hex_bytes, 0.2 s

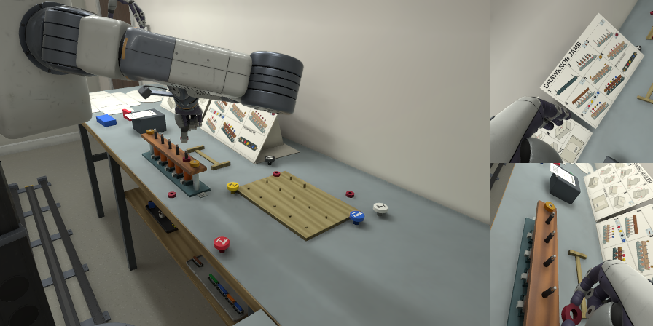R -179 370 962, 0 100 0, -16 0 99, 9, tips 18 30 107, 18 62 108, 6 45 62, -10 42 56, -22 42 51. L -434 76 1361, 0 100 0, -99 0 -13, 96, tips 15 12 123, 21 -106 124, 4 -106 125, -13 -107 122, -28 -104 102. Base. Camera 509, 0 42 91, 100 1 0

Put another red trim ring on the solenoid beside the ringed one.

8C69168617F87FF874FFF800800800800800800800800800800800800800800800800800800800800800000800800800800800800800800800800800800800800800800800800
